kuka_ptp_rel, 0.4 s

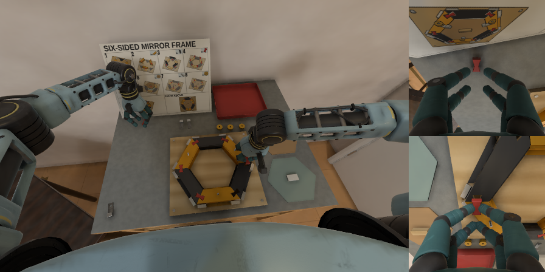R joints 89 59 -113 134 64 -71 -11, 355 -181 61, 14 1 -99, -2 100 0, 3, tips 19 -10 130, 19 10 130, -19 4 131, -19 -7 131. L joints 79 28 -96 57 -89 82 -72, 561 229 38, -14 3 -99, -19 -98 0, 21, tips 19 19 131, 19 -19 131, -19 -19 131, -19 19 131. Torso joints 751. Base. Head -5 58. Camera 122 -7 587, 53 -5 -85, -9 -100 0

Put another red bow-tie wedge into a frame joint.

R: PTP_REL {A1 -0.24, A2 0.12, A3 -0.15, A4 0.08, A5 -0.43, A6 0.14, A7 0.10}
R: GRIP(0.0)
L: PTP_REL {A1 0.04, A2 0.14, A3 -0.01, A4 0.29, A5 -0.03, A6 0.00, A7 0.16}
